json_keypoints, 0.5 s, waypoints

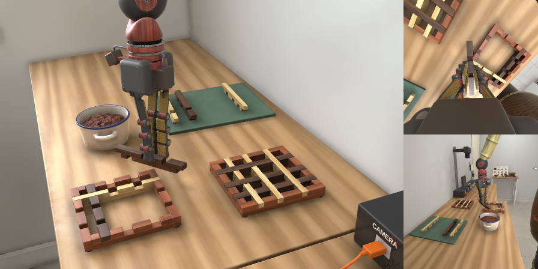R 476 -243 80, -7 -6 -100, -91 -40 9, 14. Base. Camera 146 -952 524, 46 75 -47, 84 -55 -5
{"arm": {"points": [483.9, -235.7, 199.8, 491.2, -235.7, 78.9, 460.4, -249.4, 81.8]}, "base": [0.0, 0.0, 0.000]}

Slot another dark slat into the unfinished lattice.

{"arm": {"points": [394.4, -290.0, 191.9, 395.0, -293.6, 71.4, 371.1, -289.4, 73.6]}, "base": [0.2, 0.1, 0.000]}
